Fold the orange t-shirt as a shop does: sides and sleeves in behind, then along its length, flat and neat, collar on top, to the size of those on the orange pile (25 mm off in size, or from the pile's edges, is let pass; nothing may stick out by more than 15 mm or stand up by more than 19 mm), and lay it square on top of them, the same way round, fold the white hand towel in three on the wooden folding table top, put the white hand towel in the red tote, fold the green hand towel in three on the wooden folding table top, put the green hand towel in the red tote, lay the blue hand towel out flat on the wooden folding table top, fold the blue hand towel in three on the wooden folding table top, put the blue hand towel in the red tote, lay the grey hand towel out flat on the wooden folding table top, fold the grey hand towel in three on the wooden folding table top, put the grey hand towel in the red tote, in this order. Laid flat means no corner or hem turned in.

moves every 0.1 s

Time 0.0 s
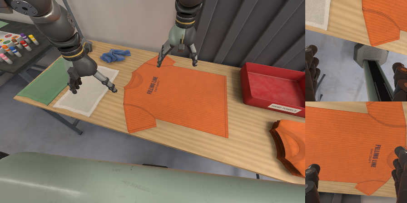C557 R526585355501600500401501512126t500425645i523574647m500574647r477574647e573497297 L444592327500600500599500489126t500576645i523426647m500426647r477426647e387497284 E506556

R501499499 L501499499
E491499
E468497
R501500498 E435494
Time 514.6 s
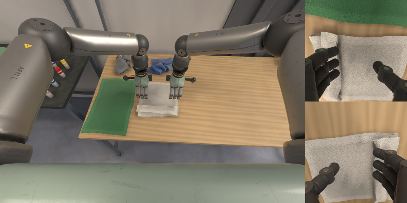C558 R533648361500600500495500400059t500461645i523537647m500538647r477537647e581539318 L486648364500600499505501600060t500539645i523463647m500462646r477463647e433545322 E500557

R500490502 L500489502
hold
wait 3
R500499498
hold
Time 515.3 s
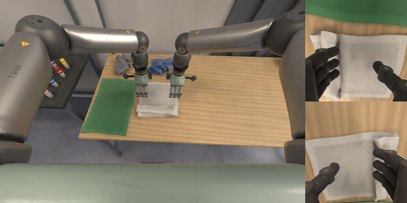C558 R533647362500600500495500400059t500461645i523537647m500538647r477537647e581538318 L486646364500600500505500600060t500539645i523463647m500462646r477463647e433544322 E500557

R500499498
hold
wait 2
R500504501t500504500i500496500m500496500r500496500 L500505500t500496500i500504500m500503500r500504500
R501510502t500505500i500495500m500495500r500495500 L501511502t500495500i500505500m500505500r500505500
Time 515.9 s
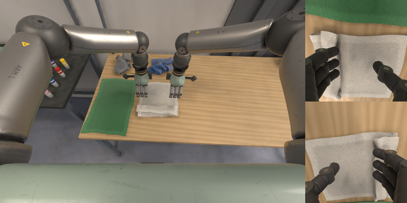C558 R533647362500600500495500400058t500461645i523537647m500537647r477537647e581539318 L486647364500600500505500600059t500539645i523463647m500463646r477463647e433544322 E500557

R501517504t500505500i500495500m500495500r500495500 L503517504t500495500i500505500m500505500r500505500
R501521506t500505500i500495500m500495500r500495500 L504521505t500495500i500505500m500505500r500505500
R501524505t500501500i500499500m500499500r500499500 L503524505t500495500i500504500m500505500r500504500
R500524505t500505499i500497499m500497499r500497499 L502524505t500495499m500502500
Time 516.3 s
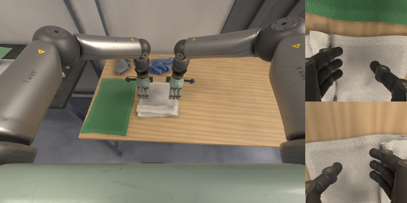C558 R533656364500600500495500400048t500466645i523531647m500532647r477531647e578545319 L487656367500600499505501600047t500533645i523469647m500469647r477469647e438550322 E500557

R500524503t500502500i500498500m500498500r500498500 L502524502t500499500
R500523501t500503500m500498500r500498500 L501524500t500497500i500502500m500501500r500502500
R500519499t500508498i500496499m500495499r500495499e490512503 L500520500t500499500i500501500r500501500
R500513499t500501500i500499500m500499500r500499500 L499514500
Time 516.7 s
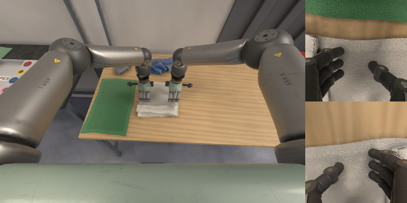C558 R533666365500600500495500400042t500470645i523529646m500529646r477529647e575551320 L488667368500600499505501600043t500530645i523471647m500470647r477471647e442558322 E500557

R500506499 L499506499
hold
R500499499r500501500
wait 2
R499500499 L500500499
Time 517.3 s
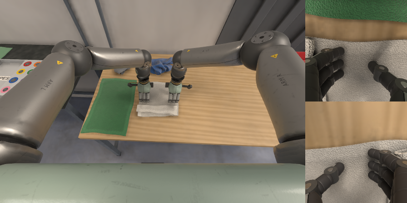C558 R534668366500600500495500400041t500470645i523529646m500529647r477529647e574552320 L488668368500600500505500600042t500530645i523471647m500470647r477471647e442559322 E500557

R499501499 L500501499
R500502499
R500502499 L500501498
R500502499
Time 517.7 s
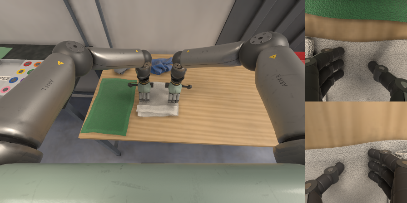C558 R533669366500600500495500400042t500470645i523529646m500529647r477529646e574553320 L488669368500600500505500600042t500530645i523471647m500471647r477471647e443559322 E500557

R500502499 L499502499i500499500
Lr500499500
R500502499m500501500 Lt500501500
hold
Rt500499500
Lm500501500
Ri500501500
Rt500499501r500501501
Li500498500
Rt500501500i500499500m500499500r500499500 Lt500499500i500501500m500502500r500501500
Rt500505500i500496500m500495500r500495500 L500502499t500495500i500504500m500505500r500505500
hold
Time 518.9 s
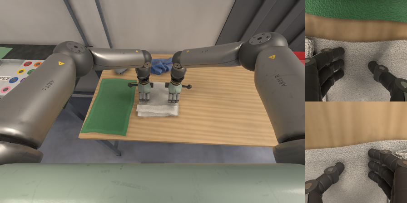C558 R533669366500600500495500400040t500470645i523529646m500528646r477528647e574553321 L488669368500600499505501600040t500530645i523472646m500472646r477472646e443559322 E500557

Rt500505500i500496500m500495500r500495500 Lt500495500i500504500m500505500r500505500
R500503499t500505500i500496500m500495500r500495500 Lt500495500i500504500m500505500r500505500
Rt500505500i500496500m500495500r500495500 Lt500495500m500505500
R500502499t500505500i500496501m500495500r500495500 Lt500495500i500504500m500505500r500505500
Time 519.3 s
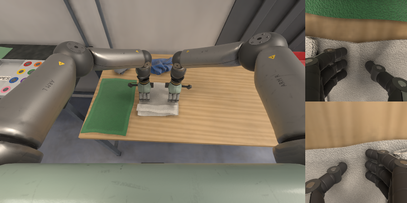C558 R533669366500600500495500400031t500475645i523525646m500523646r477523646e574553321 L488669368500600499505501600031t500525645i523476646m500477646r477477646e443559322 E500557

Rt500505500i500496501m500495500r500495500 Lt500495500m500505500r500504500
Rt500505500i500496500m500495500r500495500 Lt500495500i500503501m500505500r500504500
Rt500505500i500495500m500495500r500495500 Lt500495500i500503501m500505500r500504500
Rt500505500i500495500m500495500r500495500 Lt500495500i500504500m500505500r500504500
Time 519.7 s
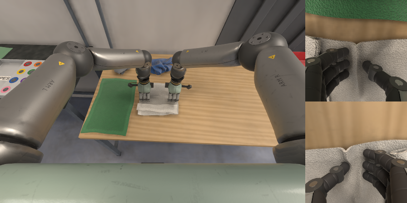C558 R533669366500600500495500400022t500479645i523521647m500519647r477518646e573553321 L488669368500600499505501600021t500520645i523479646m500481647r477481646e443559322 E500557

R501502499t500506500i500495500m500495500r500495500 Lt500495500i500504500m500505500r500504500
Rt500506500i500495500m500494500r500495500 Lt500495500i500504500m500505500r500504500
Rt500506500i500495500m500494500r500495500 Lt500495500i500504500m500505500r500504500
Rt500505500i500495500m500493499r500495500 Lt500495500i500504500m500505500r500504500
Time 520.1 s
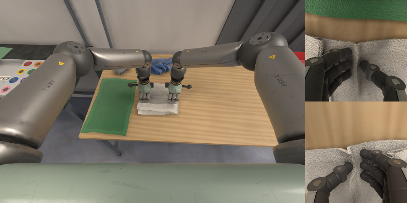C558 R533669366500600500495500400012t500485645i523516647m500514647r477513647e574553321 L488669368500600499505501600012t500515645i523484646m500486647r477486646e443559322 E500557

Rt500505500i500495500m500494500r500495500 Lt500495500i500504501m500506500r500504501
Rt500506500i500495500m500494500r500495500 Lt500495500i500504501m500506500r500504501
Rt500502500i500495500m500493500r500494500 Lt500494500i500504500m500507499r500505500
Rt500501499i500495500m500492499r500494500 Lt500494500i500505500m500502499r500506500
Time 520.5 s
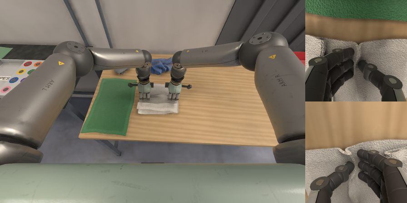C558 R533669367500600500495500400005t500488646i523510647m500511648r477509647e574553321 L488669368500600499505501600006t500511646i523488647m500488648r477490647e443559322 E500557

Ri500494499m500497498r500493499 Lt500499499i500505499r500507499
R501502499i500494500r500492499 L499502499i500505500r500507499
Ri500494500 Li500505500r500507499
Ri500494500r500498499 Li500505500r500506499
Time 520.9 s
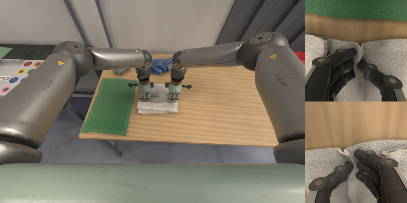C558 R533669366500600500495500400006t500486646i523506647m500509647r477505648e574553321 L488669368500600500505500600006t500512646i523492647m500488647r477494647e443559322 E500557

Rt500505498i500498499m500497499r500496498 Li500506499
R500503499500500499500t500509496i500497497m500495498r500494497 Li500506499
R500502499t500513495i500496497m500493498r500492497 L498502500t500496498i500502499m500503499
Rt500513495i500496498m500492497r500492497 Lt500492496i500503498m500505498r500506497
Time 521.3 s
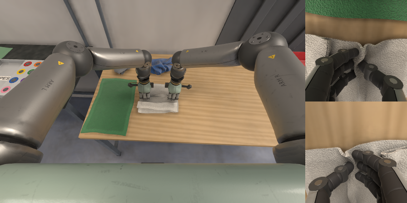C558 R533669366500600500495500400004t500488645i523502645m500509647r477503647e573553321 L488669368500600499505501600006t500512645i523496647m500489647r477496648e443559322 E500557

R501502499 Lt500488495i500505497m500507497r500508496
Lt500488495
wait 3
R501503499 L498502499
hold
R501502498
hold
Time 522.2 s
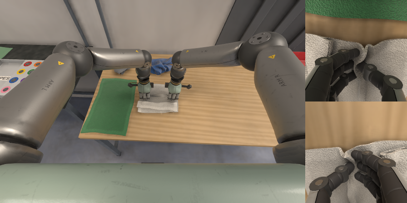C558 R533669366500600500495500400003t500488645i523501645m500509647r477503647e573553321 L488669368500600500505500600004t500511645i523497646m500490647r477498647e443559322 E500557

hold
L498503499
L498502499
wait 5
R501503499
hold
R501502498 L498503499
hold
L498502499
hold
hold
R501493497 L498493498
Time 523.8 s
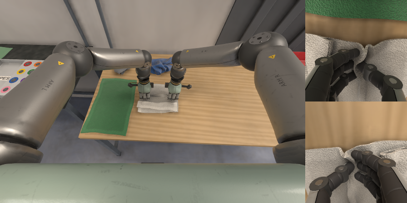C558 R533669366500600500495500400003t500488645i523501645m500509647r477503647e573553321 L488669368500600500505500600004t500511645i523497646m500490647r477498646e443559322 E500557

R500483496 L498483497
R500474495 L499474495501499500500
R500468492i500498499 L499468493
R500465491 L498465492
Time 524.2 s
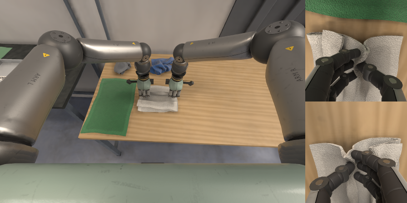C558 R533657363501600500495500400003t500489645i523501645m500509647r477501647e577546319 L488657366500600501505499600003t500510644i523498645m500489647r477498646e438552322 E500557

R499464491 L499464491
R500464491 L499465491
R499465491 L499465491
R500465490e506479495 L499464489
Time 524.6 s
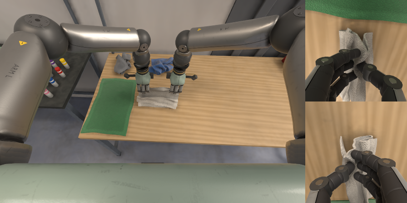C558 R533642360501600500495500400003t500489645i523500645m500509647r477501647e582536317 L488642362500600501505499600003t500510644i523498645m500489647r477498646e433543322 E500557

R500464489e506477494 L498464489e493477497
R499464489e506479494 L499465489e497471495
R500465490e505481493 L499465490e498470495
R500465491499500500500e504481493 L499464491e498472494
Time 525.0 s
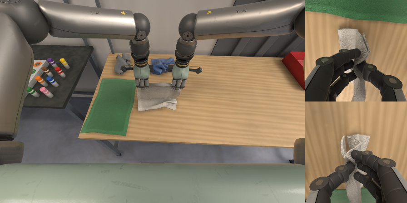C558 R533628356501600500495500400003t500489645i523500645m500509647r477501647e586526314 L488628359500600501505499600003t500510644i523498645m500489647r477498646e430531320 E500557

R499464493e503481493 L499464492e500471492
R499464494e502481493 L499464493e501473492
R499464494e501481492 L499464494e501476492
R500464495e499478491 L499464495e503473490
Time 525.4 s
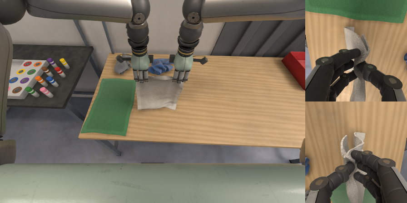C558 R532611354500600500495500400003t500489645i523500645m500509647r477501647e588517310 L487611356500600501505499600003t500510644i523498645m500489647r477498646e428518316 E500557

R500464495e496473489 L499465494e504473489
R500465495e495475489 L499465494e504475489
R499467495e496480490 L499468495e505475487
R499472495e495482491 L499472496e506479489
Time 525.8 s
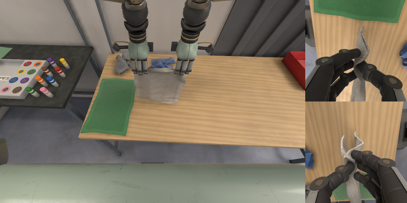C558 R532596352500600500495500400003t500489645i523500645m500509647r477501647e587506305 L487596354500600501505499600003t500510644i523498645m500489647r477498646e429506310 E500557

R500477497e494481490 L500477497
R500487498e495488494 L499487498
hold
L499499499
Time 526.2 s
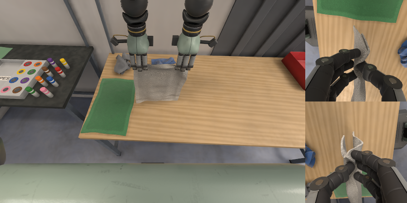C558 R532592352500600500495500400003t500489645i523500645m500509647r477501647e585501302 L487592354500600500505500600003t500510644i523498645m500489647r477498646e429502308 E500557

hold
hold
hold
hold
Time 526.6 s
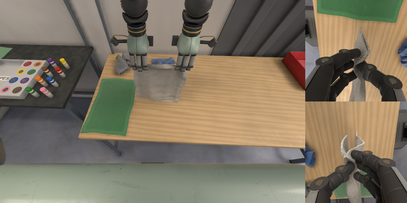C558 R532592352500600500495500400003t500489645i523500645m500509647r477501647e585501302 L487592354500600500505500600003t500510644i523498645m500489647r477498646e429502308 E500557

hold
R500499499
hold
hold
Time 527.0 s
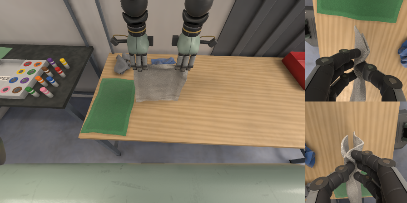C558 R532592352500600500495500400003t500489645i523500645m500509647r477501647e585501302 L487592354500600500505500600003t500510644i523498645m500489647r477498646e429502308 E500557

hold
hold
hold
hold
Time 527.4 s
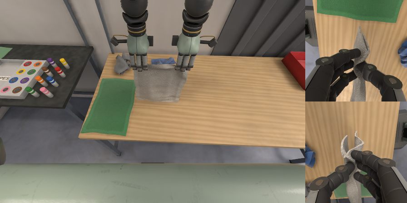C558 R532592352500600500495500400003t500489645i523500645m500509647r477501647e585501302 L487592354500600500505500600003t500510644i523498645m500489647r477498646e429502308 E500557

hold
hold
hold
hold
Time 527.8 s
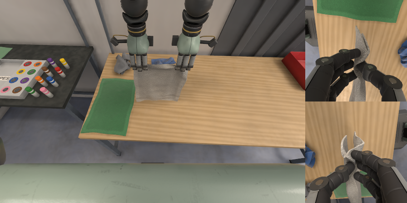C558 R532592352500600500495500400003t500489645i523500645m500509647r477501647e585501302 L487592354500600500505500600003t500510644i523498645m500489647r477498646e429502308 E500557

hold
hold
hold
hold
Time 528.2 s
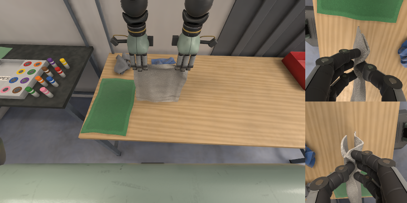C558 R532592352500600500495500400003t500489645i523500645m500509647r477501647e585501302 L487592354500600500505500600003t500510644i523498645m500489647r477498646e429502308 E500557

hold
hold
hold
hold
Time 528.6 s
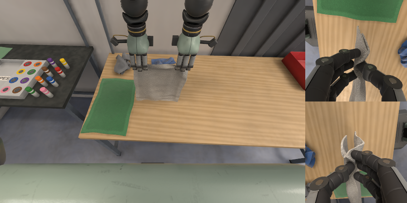C558 R532592352500600500495500400003t500489645i523500645m500509647r477501647e585501302 L487592354500600500505500600003t500510644i523498645m500489647r477498646e429502308 E500557

hold
hold
hold
hold
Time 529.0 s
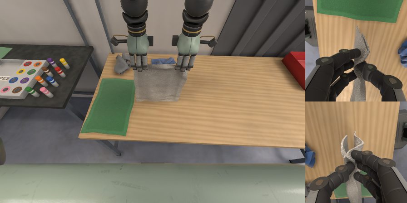C558 R532592352500600500495500400003t500489645i523500645m500509647r477501647e585501302 L487592354500600500505500600003t500510644i523498645m500489647r477498646e429502308 E500557

hold
hold
hold
hold
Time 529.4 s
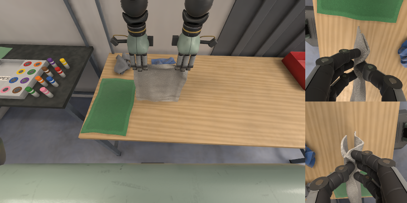C558 R532592352500600500495500400003t500489645i523500645m500509647r477501647e585501302 L487592354500600500505500600003t500510644i523498645m500489647r477498646e429502308 E500557

hold
hold
hold
hold
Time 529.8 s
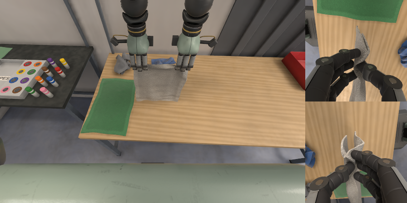C558 R532592352500600500495500400003t500489645i523500645m500509647r477501647e585501302 L487592354500600500505500600003t500510644i523498645m500489647r477498646e429502308 E500557

hold
R500505496 L499505497
R500511494 L499511494
R499515492 L500515492
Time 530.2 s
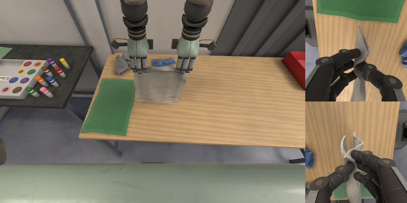C558 R532594351500600499495499400003t500489645i523500645m500509647r477501647e586502303 L487594353500600500505500600003t500510644i523498645m500489647r477498646e429503309 E500557

R499517490501500501500 L500517490
R499517488 L499517488500501500500
R499517486 L499517486
R499517484 L499517484
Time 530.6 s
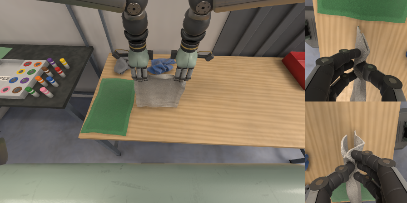C558 R532603345499600500495500400003t500489645i523500645m500509647r477501646e589506304 L487603348500600500505500600003t500510644i523498645m500489647r477498646e426507310 E500557

R499517483 L499516483
R499516482 L499516482
R499516482 L498516482
R499515482e501505502 L498515482r500505498
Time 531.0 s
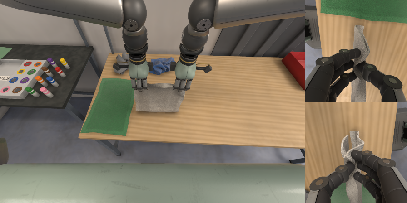C558 R531611338499600500495500400003t500489645i523500645m500509647r477501646e592510305 L487611340500600500505500600003t500510644i523498645m500489647r477499646e424511312 E500557

R499515482 L498515482
R499515482 L499515481
R499516482 L499515481
R499515482 L499515482e499506503
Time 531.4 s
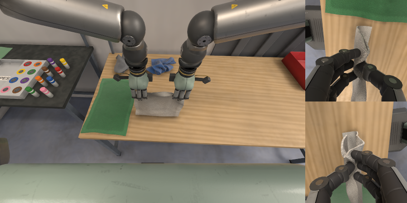C558 R531618331500600500495500400003t500489645i523500645m500509647r477501646e593512306 L487618333500600500506500600003t500510644i523498645m500489647r477499646e422514313 E500557

R499515482 L498515482
R499515482 L498515482
R499516481 L498516482
R499515482 L499515482
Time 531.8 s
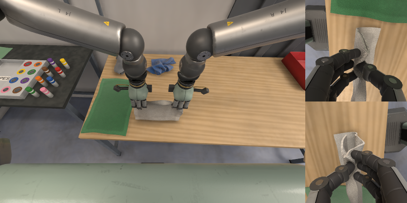C558 R530625323500600500495500400003t500489645i523500645m500509647r477501646e593516308 L486625326500600500505500600003t500510644i523498645m500489647r477499646e422518314 E500557

R500515482 L499515482
R500515482 L499515481
R499516482 L499515482
R499515482 L499514483
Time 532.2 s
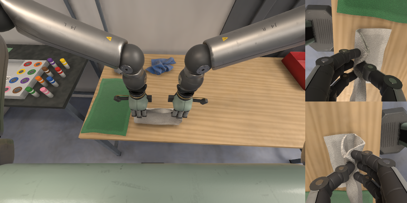C558 R530631317500600500495500400003t500489645i523500645m500509647r477501646e593521310 L486631319500600500506500600003t500510644i523498645m500489647r477499646e422522316 E500557

R499513484 L498513484
R499511486e495506504 L498512485
R499509488 L499510488
R500506492 L499505493
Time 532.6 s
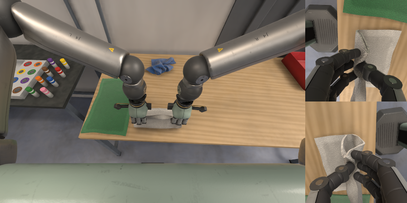C558 R530637311500600500495500400003t500489645i523500645m500509647r477501646e591524312 L485637313500600500505500600003t500510644i523498645m500489647r477499646e423526318 E500557

hold
hold
L500499499
hold
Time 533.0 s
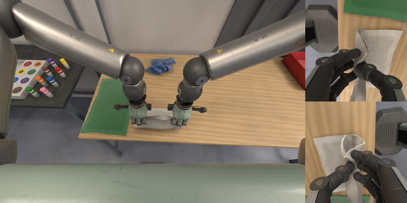C558 R530637311500600500495500400003t500489645i523500645m500509647r477501646e591524312 L485637313500600500506500600003t500510644i523498645m500489647r477499646e423526318 E500557

hold
hold
hold
hold
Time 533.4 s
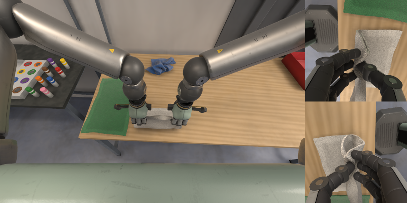C558 R530637311500600500495500400003t500489645i523500645m500509647r477501646e591524312 L485637313500600500506500600003t500510644i523498645m500489647r477499646e423526318 E500557

hold
hold
hold
hold
